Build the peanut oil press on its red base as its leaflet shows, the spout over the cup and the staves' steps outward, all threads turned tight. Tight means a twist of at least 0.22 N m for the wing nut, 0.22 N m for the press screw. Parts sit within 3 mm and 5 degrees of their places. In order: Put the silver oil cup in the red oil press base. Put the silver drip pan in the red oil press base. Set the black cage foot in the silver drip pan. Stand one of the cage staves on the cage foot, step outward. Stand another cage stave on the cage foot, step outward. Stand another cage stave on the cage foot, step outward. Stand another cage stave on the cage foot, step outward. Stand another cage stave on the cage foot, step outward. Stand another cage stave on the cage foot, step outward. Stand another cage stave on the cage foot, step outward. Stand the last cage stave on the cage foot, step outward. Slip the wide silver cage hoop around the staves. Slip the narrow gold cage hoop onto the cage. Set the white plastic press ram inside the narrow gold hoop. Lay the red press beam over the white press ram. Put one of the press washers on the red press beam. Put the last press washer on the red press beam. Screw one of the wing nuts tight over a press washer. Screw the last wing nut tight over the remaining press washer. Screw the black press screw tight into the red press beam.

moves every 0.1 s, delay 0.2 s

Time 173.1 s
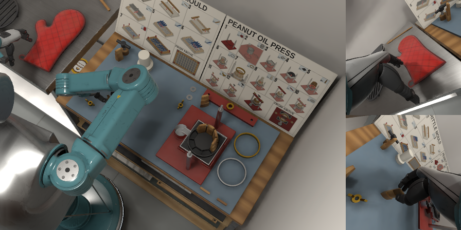C568 R439827400519597482575498566015t515532624i524562625m507561625e473749372 L353819445500600500458500409096t515512623i521394624m504394625e288805390

Rt500504500m500496500
Rt500504500i500496500m500495500
Rt500499500i500496500m499500500
Rt500503499i499500500m500499499
Rt501508497i499499499m500497498
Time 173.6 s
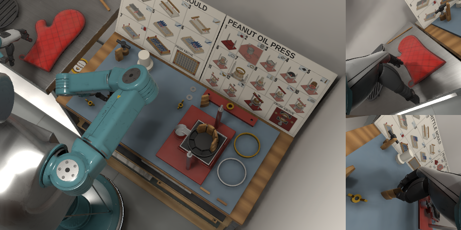C568 R439827400519597482575498566006t515535625i524557625m507556626e473749372 L353819445500600500458500409096t515512623i521394624m504394625e288805390

Rt501512497i499498499m500495498
R500498500t501511497i499496499
R500494500m499494498
R503491499500499500500i499495498m499494497
R509489497500497500500
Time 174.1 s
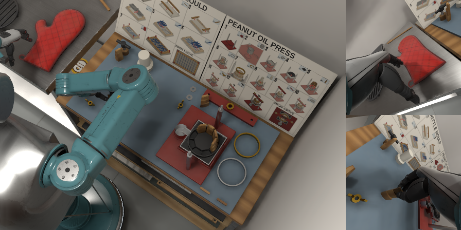C568 R439826400519597482575498566005t515538624i524558626m507556626e473748372 L353819445500600500458500409096t515512623i521394624m504394625e288805390

R520486493500494500500e520482486
R534483488500490500500e533477473
R544480485500487500500e542473460
R548478484500486500500e546473448
R549477483500486500500e543477440
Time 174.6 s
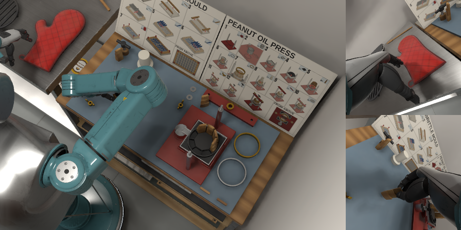C568 R450819396521597484567498574004t515537624i524558625m506556625e487738361 L353819445500600500458500409096t515512623i521394624m504394625e287805390

R548477482499486500500e540488429
R547478480499486500500e539504416
R547478478500486500500e530514408
R546477476500486500500e518519406
R544477473500486499500e504523407
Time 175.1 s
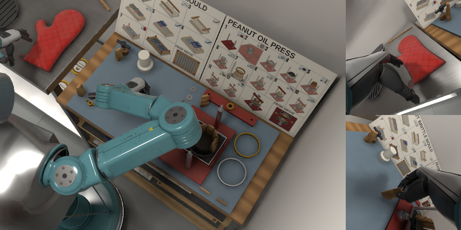C568 R475807387524597490546498589004t515537624i524558625m506556625e507735321 L353819445500600500458500409096t515512623i521394624m504394625e288805390

R544477471500485499500
R543477469500485500500
R541477467500486500500
R539478465500486499500
R538478464499485499500e475529457
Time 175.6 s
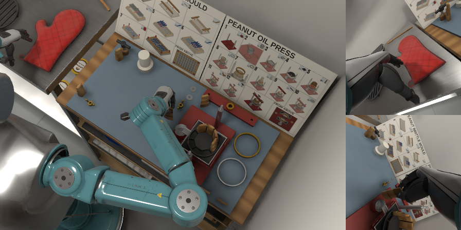C568 R498794372525597497521497598004t515537624i524558625m506556625e502749277 L353819445500600500458500409096t515512623i521394624m504394625e287805390

R537479462499485499500t499510497m500495498
R536486463499486500500
R533497466499487500500
R528513472499488499500
R520531479499491499500e488514490
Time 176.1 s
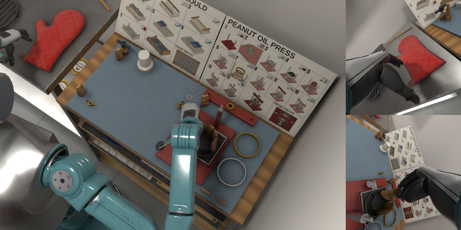C568 R518785353525597504495497600004t514537624i523558625m506556625e491760261 L353819445500600500458500409096t515512623i521394624m504394625e287804390

R513540487499495500500
R506540494500498500500
R502531498
R500519499
R500508500
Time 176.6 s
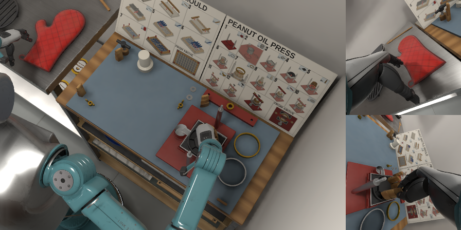C568 R526802345525597506484498599004t514537624i523558625m506556625e487764257 L353819445500600500458500409096t515512623i521394624m504394625e288805390

hold
hold
R499500500
hold
hold
hold
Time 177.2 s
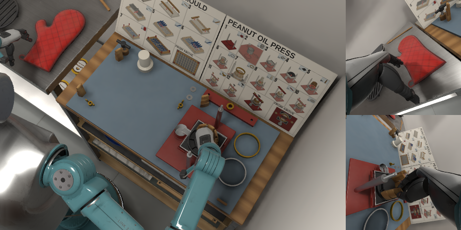C568 R526805345525597506484498599004t514537624i523558625m506556625e486765257 L353819445500600500458500409096t515512623i521394624m504394625e288805390

R500500501500499500500
R500501502500497499500
R500502503500496499500
R499502504500496500500
R499501504500496500500
R500501504499496499500
R500502503499497499500
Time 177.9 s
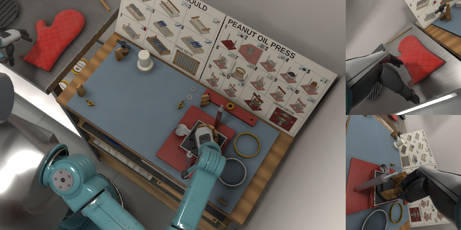C568 R525806347525596508478498598004t514537624i523558625m506556625e488764258 L353819445500600500458500409096t515512623i521394624m504394625e288805390

hold
R500502500
R500503500
R500505500e499504500
R499505500
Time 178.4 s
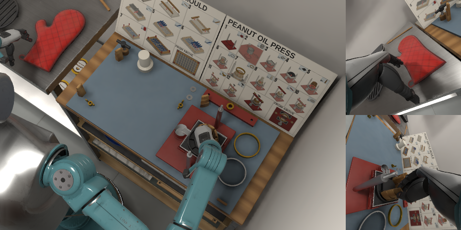C568 R525807348526596508475499597004t514537624i523558625m506556625e488763259 L353819445500600500458500409096t515512623i521394624m504394625e288805390

R500505500
R500505500
R500505500
R500505500
R500504500
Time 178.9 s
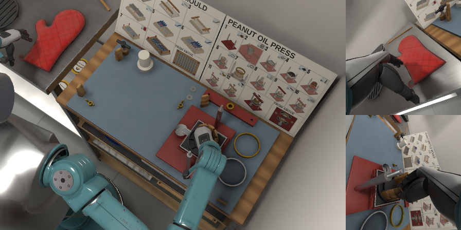C568 R525809348526596508475499597004t514537624i523558625m506556625e488764259 L353819445500600500458500409096t515512623i521394624m504394625e288805390

hold
hold
Rt501505499i500498500m500497499
R500500499t501500500i500500501m500499500
R500499499t500499500i500501500m500501500
R500499500t500499500i500502500m500502500
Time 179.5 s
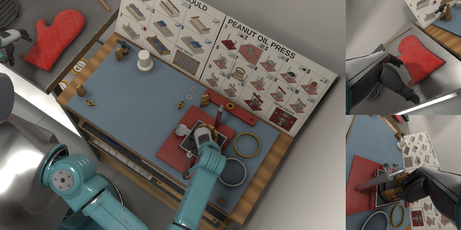C568 R525810348526596508475499597006t515536625i524558626m507556626e488764259 L353819445500600500458500409096t515512623i521394624m504394625e288805390

R500497500t500498499i500503499m500503499
R500494500t500498500i500503500m500503500
R500487501t500494500i500505500m500506500
R499480504500500501500t500495500i500503500
R498479511500500503500
